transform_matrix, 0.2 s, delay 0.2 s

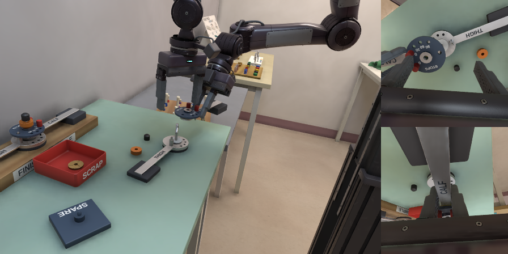R 342 -56 923, 18 54 -82, -95 31 0, 18. L 377 22 973, 0 0 -100, 56 83 1, 96. Base. Camera 173 656 1224, 23 -87 -43, -95 -30 11
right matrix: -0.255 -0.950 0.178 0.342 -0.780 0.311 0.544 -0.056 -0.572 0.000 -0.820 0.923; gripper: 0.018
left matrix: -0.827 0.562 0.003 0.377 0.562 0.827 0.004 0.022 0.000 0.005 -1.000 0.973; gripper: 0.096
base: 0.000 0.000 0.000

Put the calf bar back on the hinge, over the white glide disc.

right matrix: -0.181 -0.976 0.123 0.361 -0.800 0.218 0.558 -0.043 -0.572 0.003 -0.820 0.924; gripper: 0.000
